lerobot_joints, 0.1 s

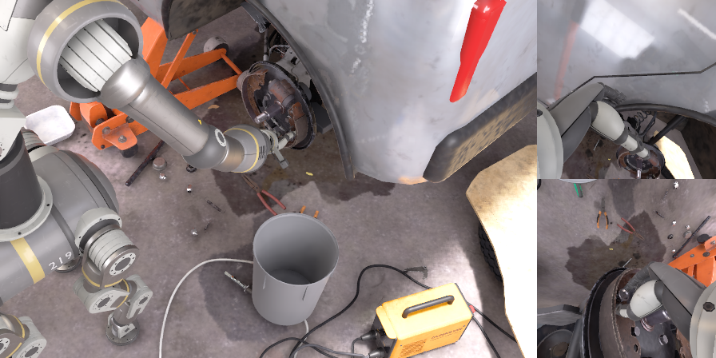R joints 63 21 -60 44 122 2 140, 753 -191 463, 99 1 -13, -12 44 -89, 12, tips 13 22 104, 13 57 105, 5 37 61, -9 34 55, -18 33 48. L joints 8 14 12 144 39 -41 65, 562 182 850, 54 -80 -26, -82 -57 3, 81, tips 13 10 103, 18 -89 104, 3 -89 105, -11 -90 102, -24 -88 86. Torso joints 105. Camera -178 -1057 1915, 43 43 -79, 75 -66 4
{"right_j1.pos": 62.6, "right_j2.pos": 21.0, "right_j3.pos": -59.9, "right_j4.pos": 43.5, "right_j5.pos": 121.8, "right_j6.pos": 1.6, "right_j7.pos": 139.7, "right_grip.pos": 15, "right_thumb_x.pos": 12.7, "right_thumb_y.pos": 21.9, "right_thumb_z.pos": 104.4, "right_index_x.pos": 12.7, "right_index_y.pos": 56.7, "right_index_z.pos": 105.1, "right_middle_x.pos": 5.2, "right_middle_y.pos": 36.7, "right_middle_z.pos": 61.4, "right_ring_x.pos": -8.7, "right_ring_y.pos": 34.5, "right_ring_z.pos": 54.6, "right_little_x.pos": -18.4, "right_little_y.pos": 33.3, "right_little_z.pos": 48.2, "left_j1.pos": 7.8, "left_j2.pos": 14.4, "left_j3.pos": 12.4, "left_j4.pos": 143.9, "left_j5.pos": 39.5, "left_j6.pos": -41.0, "left_j7.pos": 64.5, "left_grip.pos": 100, "left_thumb_x.pos": 12.6, "left_thumb_y.pos": 10.3, "left_thumb_z.pos": 103.3, "left_index_x.pos": 17.7, "left_index_y.pos": -89.0, "left_index_z.pos": 104.3, "left_middle_x.pos": 3.3, "left_middle_y.pos": -89.5, "left_middle_z.pos": 105.3, "left_ring_x.pos": -10.6, "left_ring_y.pos": -90.1, "left_ring_z.pos": 102.1, "left_little_x.pos": -23.6, "left_little_y.pos": -87.9, "left_little_z.pos": 85.7, "t1.pos": 105.4}

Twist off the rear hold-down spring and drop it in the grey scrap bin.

{"right_j1.pos": 60.3, "right_j2.pos": 19.9, "right_j3.pos": -52.7, "right_j4.pos": 43.0, "right_j5.pos": 117.9, "right_j6.pos": -1.8, "right_j7.pos": 138.4, "right_grip.pos": 15, "right_thumb_x.pos": 12.4, "right_thumb_y.pos": 21.5, "right_thumb_z.pos": 104.0, "right_index_x.pos": 12.6, "right_index_y.pos": 56.6, "right_index_z.pos": 105.7, "right_middle_x.pos": 5.2, "right_middle_y.pos": 36.7, "right_middle_z.pos": 62.1, "right_ring_x.pos": -8.7, "right_ring_y.pos": 33.5, "right_ring_z.pos": 55.6, "right_little_x.pos": -18.4, "right_little_y.pos": 33.3, "right_little_z.pos": 49.1, "left_j1.pos": 7.8, "left_j2.pos": 14.4, "left_j3.pos": 12.4, "left_j4.pos": 143.9, "left_j5.pos": 39.5, "left_j6.pos": -41.0, "left_j7.pos": 64.5, "left_grip.pos": 100, "left_thumb_x.pos": 12.6, "left_thumb_y.pos": 10.3, "left_thumb_z.pos": 103.3, "left_index_x.pos": 17.8, "left_index_y.pos": -89.0, "left_index_z.pos": 104.3, "left_middle_x.pos": 3.3, "left_middle_y.pos": -89.5, "left_middle_z.pos": 105.3, "left_ring_x.pos": -10.6, "left_ring_y.pos": -90.1, "left_ring_z.pos": 102.1, "left_little_x.pos": -23.6, "left_little_y.pos": -87.9, "left_little_z.pos": 85.7, "t1.pos": 105.4}
